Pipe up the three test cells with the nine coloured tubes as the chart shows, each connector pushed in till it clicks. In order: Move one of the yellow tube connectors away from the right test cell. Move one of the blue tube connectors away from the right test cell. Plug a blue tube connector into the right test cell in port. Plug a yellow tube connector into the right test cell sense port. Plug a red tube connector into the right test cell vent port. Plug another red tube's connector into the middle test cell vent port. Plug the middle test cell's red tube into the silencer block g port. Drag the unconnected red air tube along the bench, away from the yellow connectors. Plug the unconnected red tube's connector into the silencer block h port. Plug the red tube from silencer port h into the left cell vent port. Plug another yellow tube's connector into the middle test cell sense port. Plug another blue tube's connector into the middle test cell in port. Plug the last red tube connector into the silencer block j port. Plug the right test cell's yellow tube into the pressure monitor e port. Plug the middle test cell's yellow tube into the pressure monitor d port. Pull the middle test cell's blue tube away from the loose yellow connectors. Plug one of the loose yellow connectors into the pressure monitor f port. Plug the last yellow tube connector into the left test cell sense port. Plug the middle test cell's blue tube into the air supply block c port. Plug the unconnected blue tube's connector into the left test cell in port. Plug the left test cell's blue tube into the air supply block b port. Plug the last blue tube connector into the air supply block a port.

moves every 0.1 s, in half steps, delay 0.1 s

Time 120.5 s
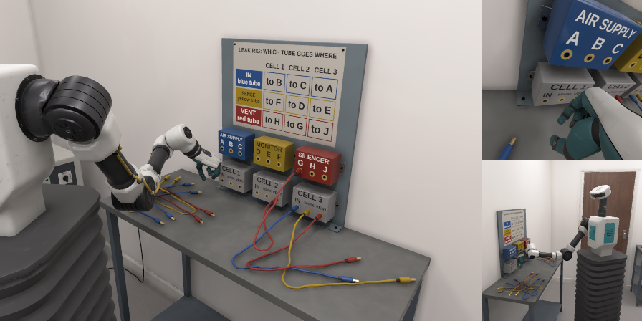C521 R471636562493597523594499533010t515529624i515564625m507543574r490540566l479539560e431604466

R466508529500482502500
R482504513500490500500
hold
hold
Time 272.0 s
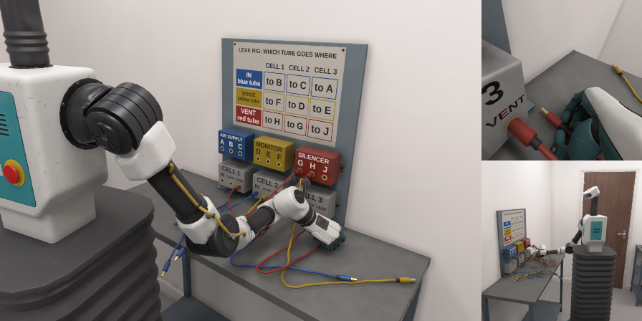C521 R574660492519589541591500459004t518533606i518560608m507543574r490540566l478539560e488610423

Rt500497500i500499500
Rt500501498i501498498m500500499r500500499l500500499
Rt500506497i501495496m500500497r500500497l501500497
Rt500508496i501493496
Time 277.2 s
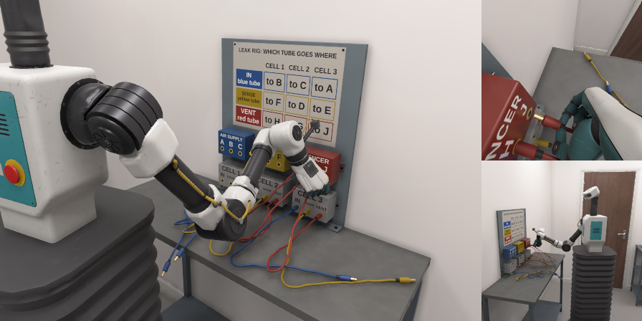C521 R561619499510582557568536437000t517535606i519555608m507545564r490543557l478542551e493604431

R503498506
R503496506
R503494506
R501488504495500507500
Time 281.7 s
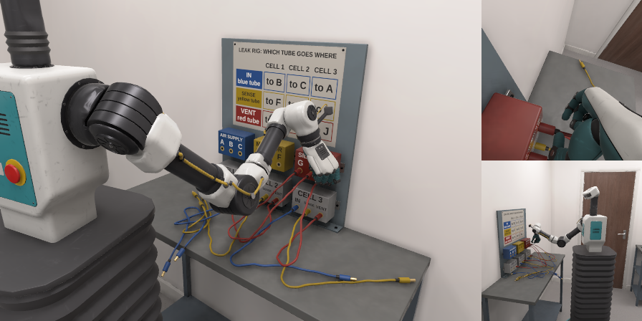C521 R567607497504588547564534431011t518528606i517566608m506544574r490540566l478539560e501594439

R546514409494528489500
R545528405495528491500
R538538408493528493500
R532542409491528493500
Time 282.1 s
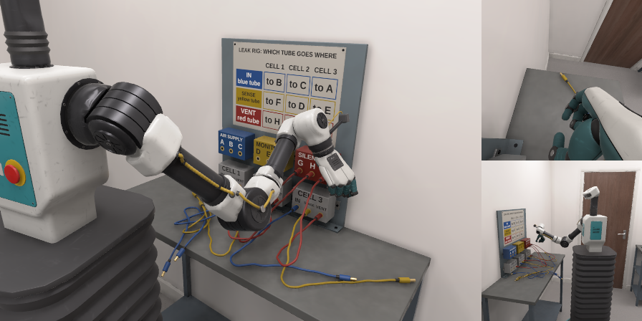C521 R577613478518589541551527418011t518528606i517566608m506544574r490540566l478539560e506597425

R526542410489528495500
R526542408490530497500
R525542404490530497500
R525540402492530497500
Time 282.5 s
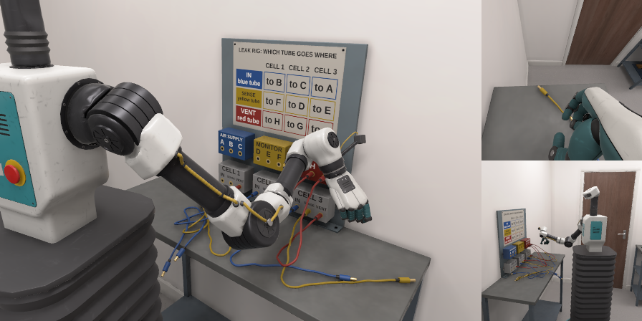C521 R584624456529591528531519407011t518528606i517566608m506544574r490540566l478539560e509599411

R521538404492530497500
R519536402490530497500
R517534403490530497500
R517532401490532497500
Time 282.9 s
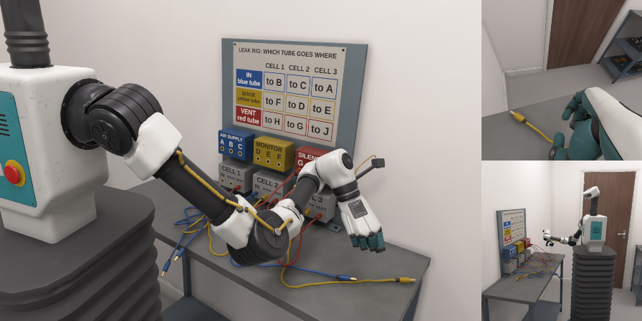C521 R589631438535592517513513402011t518528606i517566608m506544574r490540566l478539560e512597399

R515532401490532497500
R515532401490532497500
R512534399490530499500
R510532400490530499500
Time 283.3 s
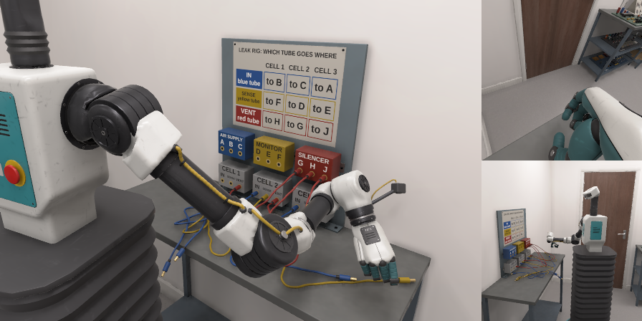C521 R592639417538592503491506401011t518528606i517566608m506544574r490540566l478539560e515594389

R509530404492530497500
R510528410492528497500
R508522424494522499500
R504516441496516499500
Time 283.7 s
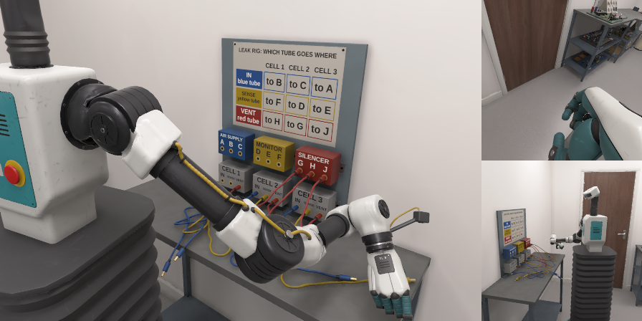C521 R595645398539592490473501404011t518528606i517566608m506544574r490540566l478539560e516591384

R501506464496510499500
hold
hold
hold
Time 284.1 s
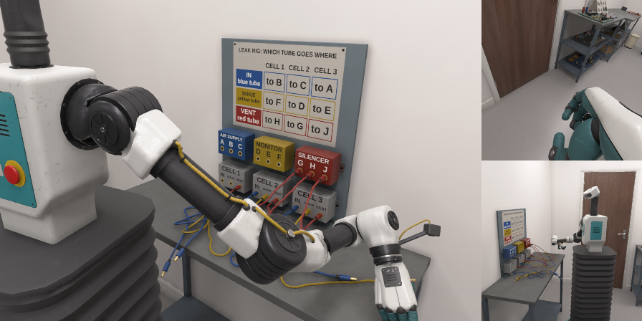C521 R595646393539591487468500405011t518528606i517566608m506544574r490540566l478539560e516591383

hold
hold
R496496503
hold
hold
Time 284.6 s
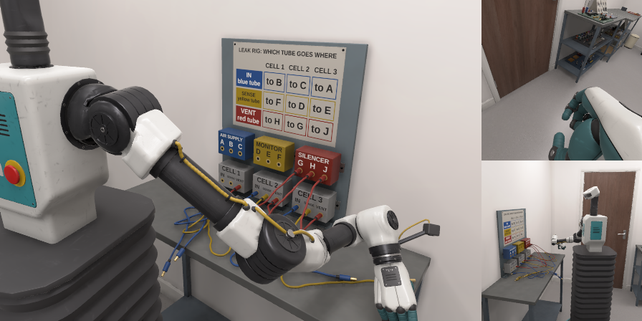C521 R595647394539591487468500405011t518528606i517566608m506544574r490540566l478539560e516591383

R498496500
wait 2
B500499504
B498496517
B497491534
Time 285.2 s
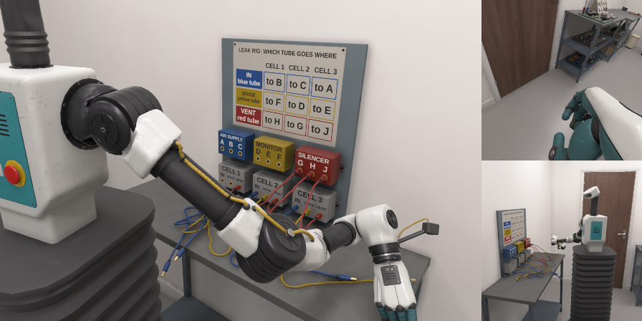C521 R596646397539591488471500404011t518528606i517566608m506544574r490540566l478539560e517591385

B496487549
B495484559
B494483564
B494484561
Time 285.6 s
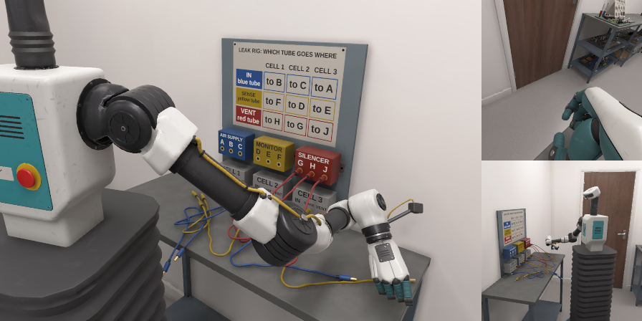C521 R602647423540591494487500401011t518528606i517566608m506544574r490540566l478539560e526591399

B495486554
B497490542
B498494524
hold
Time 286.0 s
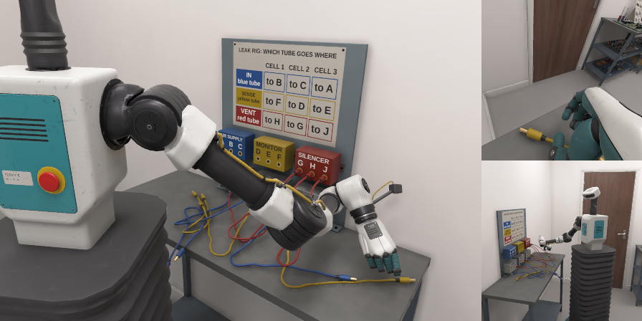C521 R603647444541591499499500400011t518528606i517566608m506544574r490540566l478539560e531591410

hold
hold
hold
hold
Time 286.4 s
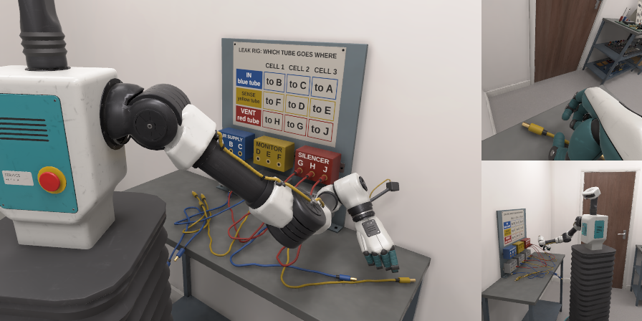C521 R603646444541591499499500400011t518528606i517566608m506544574r490540566l478539560e531591410

hold
hold
hold
R512516498500498498500
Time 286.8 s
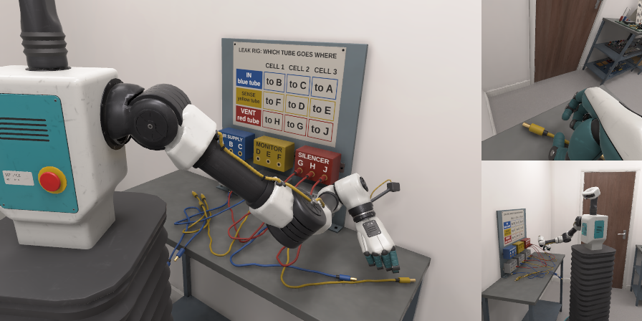C521 R603647444541591500500500400011t518528606i517566608m506544574r490540566l478539560e531591410

R526536498499494496500
R528546498501492496500
R524544499501494494500
R512542500
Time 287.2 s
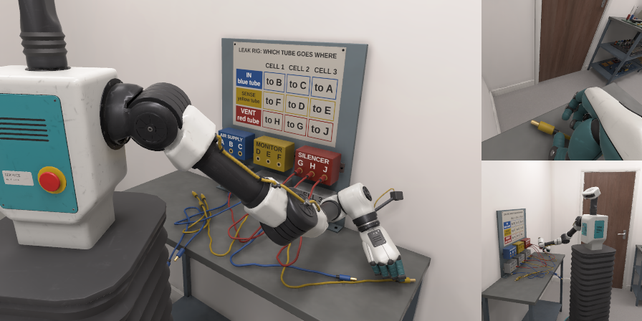C521 R609655444543590501503500400011t518528606i517566608m506544574r490540566l478539560e527594418

R502536502500498498500
R496520501
hold
hold
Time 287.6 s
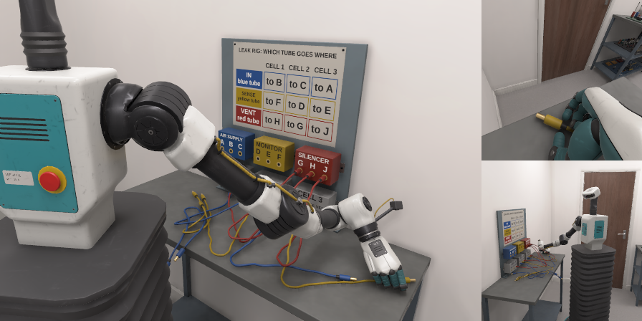C521 R610660444544590502504500400011t518528606i517566608m506544574r490540566l478539560e525595423

Ri500499500
hold
Rt499501500
Rt499505500i500495500
hold
